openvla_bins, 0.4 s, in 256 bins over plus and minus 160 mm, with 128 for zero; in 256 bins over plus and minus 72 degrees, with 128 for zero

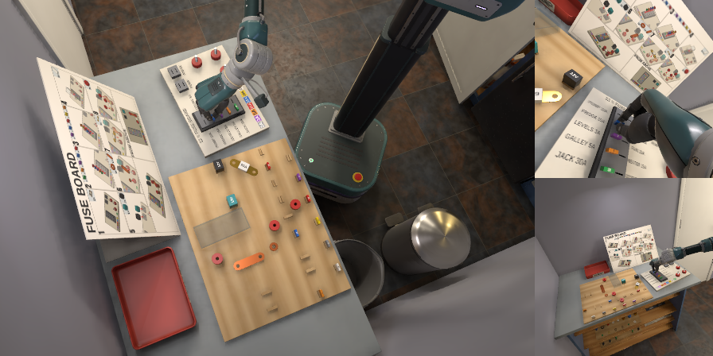R -149 -169 1092, -14 32 94, -90 35 -26, 0, tips 15 39 124, 18 53 126, 6 45 63, -10 43 56, -22 42 51. Base. Camera 1045, 8 -31 -95

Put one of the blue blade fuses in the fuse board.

127 127 125 128 128 128 0 128 128 128 128 128 128 128 128 128 128 128 128 128 128 128 128 128 128
